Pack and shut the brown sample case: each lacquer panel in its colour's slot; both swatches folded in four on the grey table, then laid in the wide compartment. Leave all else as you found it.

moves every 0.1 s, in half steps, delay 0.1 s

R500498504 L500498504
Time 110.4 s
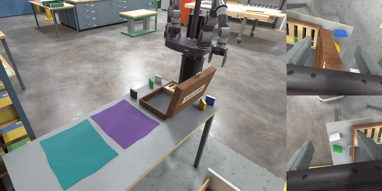C535 R568636651500600501573500432094e570543711 L637646564500600499574500432094e639552623

B500503500
B501509499
B501518498
B502528497
R506500494 B502537496
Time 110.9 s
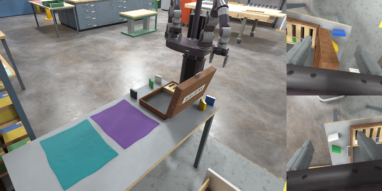C535 R572636647501600501573500432094e575543706 L640646560500600499573499432094e643552618

L506502494 B503545496
B503551495
B503556495
B504560494
B504564494
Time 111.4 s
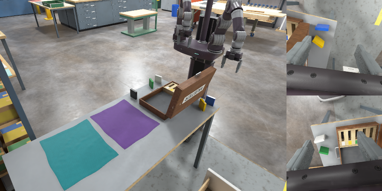C535 R593636624500600501572500430094e595543686 L660646536500600499572500430094e661552596

B504566494
B504566493
B504564493
B504561494
B504557495
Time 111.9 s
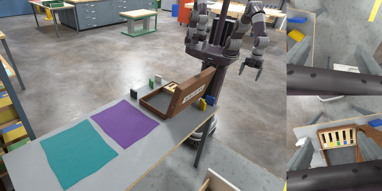C535 R614636601500600501570501429094e618543661 L678647511500600500570500429094e683552570

B504552495
B503546495
B502539496
B502530497
B501521498
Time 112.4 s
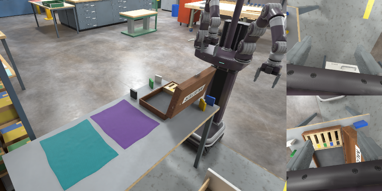C535 R628636584500600501569501427094e634543644 L691647493500600500569500428094e697552552

B501512499
hold
hold
hold
hold
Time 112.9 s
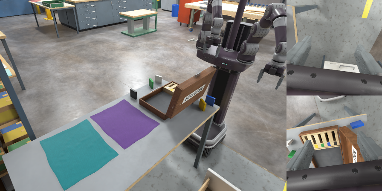C535 R629636583501600501569500427094e636543642 L692646491500600499569500428094e698552550

hold
hold
hold
hold
R477504523500496500466 L488518514500518504460
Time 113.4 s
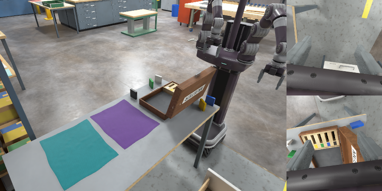C535 R629636582500600501569501427094e636543642 L693646491500600500569500428094e699552550

R454512544500492500500 L475544523500536506460
R432518568500488500500 L467558531500546508460
R417520581500484502500 L461564535500552510471
R409522589500482502500 L457566540498556512500
R407524591500482502500 L452568546498556512500
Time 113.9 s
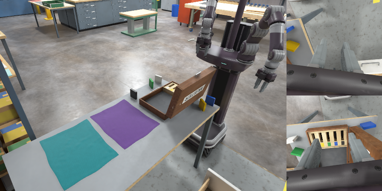C535 R611641600501600500577499436060e635543651 L684662499492600501532504405032e696555546

R407524591502482502500 L446566552500556512500
R407524591504482504500 L438564560500556512500
R405524591502484504500 L430560570500554512500
R405524593502484504500 L421554577500552512500
R405524593504482504500 L417550583500550510500
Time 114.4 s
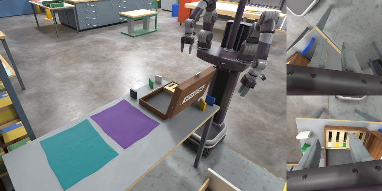C535 R586648623502600499586498449060e629543651 L666680515485599507481504402032e686562542

R407524593504482504500 L417546585500548510500
R407524593504482504500 L419544585500546512500
R407522593504482504500 L423542579500544512500
R409522591502484502500 L438534564500536510500
R415522585502484502500 L456522548500526508500
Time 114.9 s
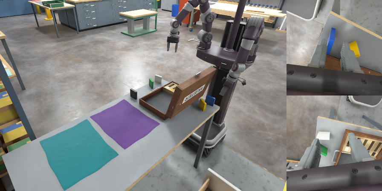C535 R561654647502600499593498464060e610548653 L645692536482597514443501418032e670571546

R429518572504486504500 L477510527500514504500
R448512554504490504500
R473504529
R494500510502498502500 L502498498502500502500
hold
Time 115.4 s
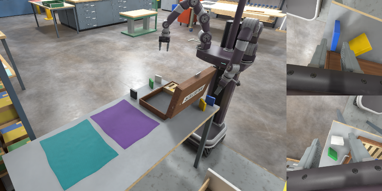C535 R549658659501600499596499472060e600552657 L642694540481597515438500422032e668572548

hold
hold
hold
R502496500 L502498502
R504496500 L504496502
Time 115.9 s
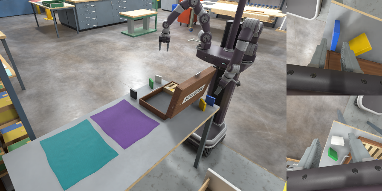C535 R549657659501600500596499472060e600552657 L642694540481597515438500422032e668572548

hold
L502498500
hold
hold
L492520504
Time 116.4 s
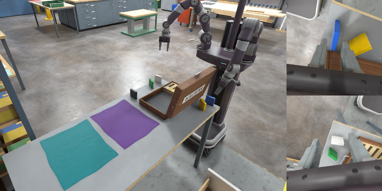C535 R550657658500600500596500472060e600552657 L642694540481597515438500422032e668572548

L480542507
L478550509500502502500
L482550509
L490550510
L494544508498500500468
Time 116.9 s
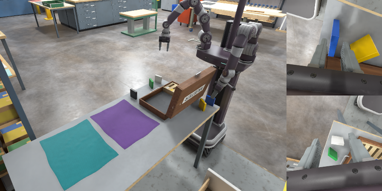C535 R549657658500600500596500472060e600552657 L637707542481597516437500422032e662584546

L498526504
hold
R502498500
hold
L500506500
Re500498500 Le512512512
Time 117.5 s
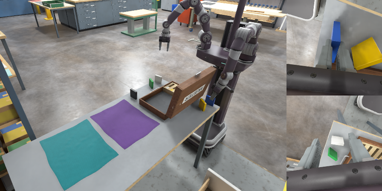C535 R550657659500600500596500472060e600552657 L637709542481597515437500422015e661587547

Re498498500 Le523516523
Re498498498 Le525518527
Re500498502 Le525520527
Re498500500 L502502500e527518527
L510480498500498500500e527492525
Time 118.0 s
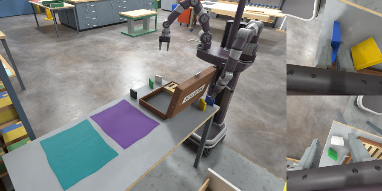C535 R550657659500600500596500472060e600552657 L636709542481597515437500423015e668590553

Re496498500 L520452501498494498500e523458519
Re498500500 L543434524492484488500e521426533
L564430554489470480500
L545440578491458478500
L509456590495448480500
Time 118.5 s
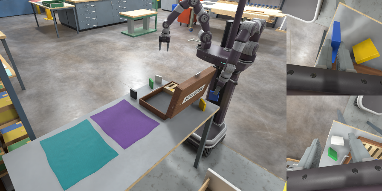C535 R550657659500600500596500472060e600551657 L646695549488599506451499413015e672572564

L467478593496444486500
L433492590500442492500
L419496585502442494500
L417496583502444496500
L417496583500444498500
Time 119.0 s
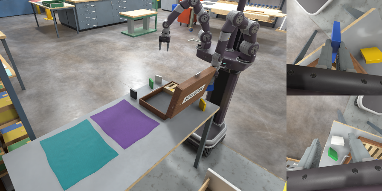C535 R549657658500600500596500472060e600551657 L633692574498600500502500400015e647566578

L413496583500440498500
L406500555500440500500
L395502512500444504500
L393502466498450506500
L400504430496460508500
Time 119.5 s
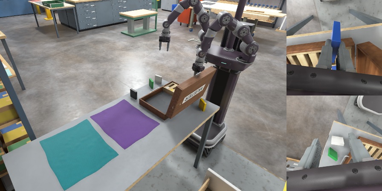C535 R550657659500600500596500472060e600551657 L607692586499600498552499414015e639574586

L421504423496470508500
L442502438496478506500
L465500465496486506500
L486498488
hold
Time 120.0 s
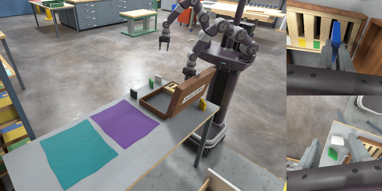C535 R549657659500600500596500472060e600551657 L590693572495600495569500428015e634580579

hold
L504498498
hold
L502500500
L502504502
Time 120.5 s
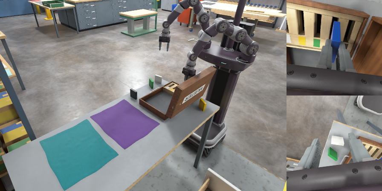C535 R549657659500600500596500472060e600551657 L590693571495600495569500428015e634580579

L504506502
L504508502498498500500
L504508502
L504508504
L504508504
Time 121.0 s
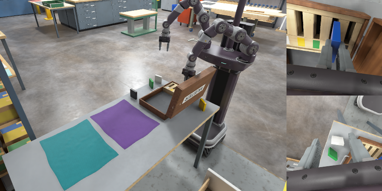C535 R549657659500600500596500472060e600551657 L590695572495600494570499428015e633582580

L502508502
L502508500
L500508498
L500508496
L502508498496500502500
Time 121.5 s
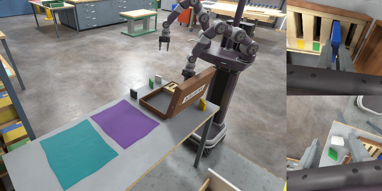C535 R549657659500600500596500472060e600551657 L590698572495600494570499428015e632584580

L504506498494500506500
L504506498494500506500
L504508498494498506500
L504508500492498506500
L504508500492500506500
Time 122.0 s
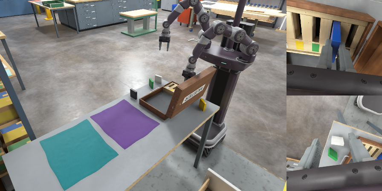C535 R550657659500600500596500472060e600551657 L590700573490599490570499429015e632584582

L504508500494500506500
L504506500494500506500
L504506500494500506500
L504508500496500506500
L504508500496498504500
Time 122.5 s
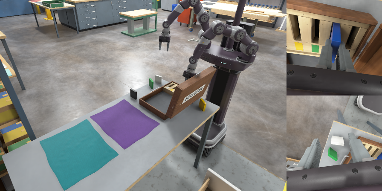C535 R550657659500600500596500472060e600551657 L591703574485598484570499428015e633585584

Re498502500 L504506500496500504500e494504508
L504508500
L504510500
L504510500498498500500
L504508500
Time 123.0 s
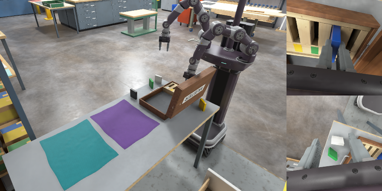C535 R549657659501600500596499472060e600551657 L591705574483597482570499428015e632587585

L504508500
L504510498
L504510498500500500500
L504512498
L502498498500500500500
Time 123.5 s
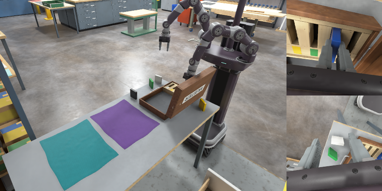C535 R550657659500600500596500472060e600551657 L591707574482597481570499429015e631589585

hold
hold
hold
hold
hold
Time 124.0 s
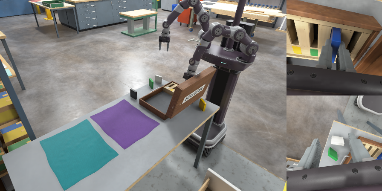C535 R550657659500600500596500472060e600551657 L591707574482597482570499429015e631589585

L504500498500500500517
hold
hold
hold
L502496502
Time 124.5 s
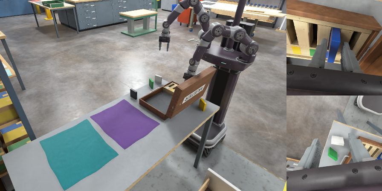C535 R549657659500600500596500472060e600551657 L592707574482597482570499429032e631589585

L506474504500500498500
L512448508502500498500
L539450535510506490500
L578470569517512481500
L603484576521520479500
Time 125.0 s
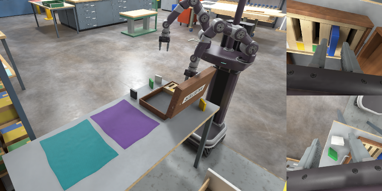C535 R550657659501600500596499472060e600551657 L597699579487598487568499427032e635578588

L618490558521528479500
L616494506515540485500
L608498452506552494500
L601500418502556500500
L597500409500556502500
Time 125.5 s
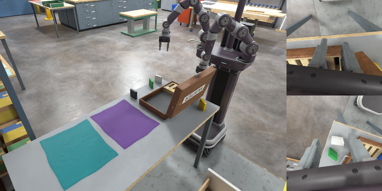C535 R550657659501600500596499472060e600551657 L626697581497600499538501407032e641571580

L593498407500558504500e541494405
L585496407498558506500e550496398
L561496414500558506500e549498404
Re498502500 L531498421500558506500e543502415
L500500434502552508500
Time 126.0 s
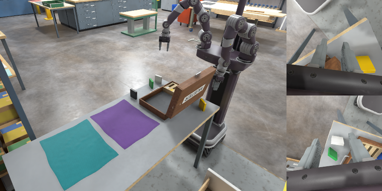C535 R550657659501600500596499472060e599551657 L646697555491600504479502402032e653571553

L482500451502544506500
L473498459502538506500
L471498463502534506500
L469500467504532506500
L467500469504532506500
